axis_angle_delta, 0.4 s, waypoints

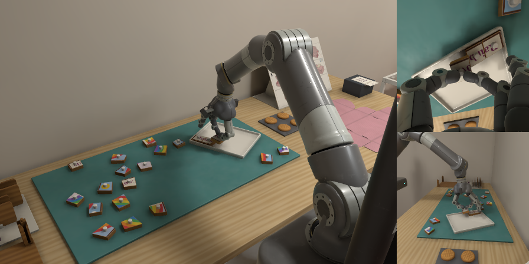R 729 -200 70, 15 -1 -99, 98 -10 15, 4, tips 0 -17 159, 30 95 176, 0 10 160, -30 94 176. Base. Camera -216 596 806, 70 -51 -51, -59 -81 0

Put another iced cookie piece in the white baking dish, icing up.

position: -0.2 0.2 -1.4; rotation: 0.09 0.58 0.81 3.8; gripper: 0.0; thumb: 0.0 0.6 -0.4; index: 0.0 0.0 0.0; middle: 0.0 -0.7 -0.4; ring: 0.0 0.0 0.0
base: 0.0 0.0 0.0
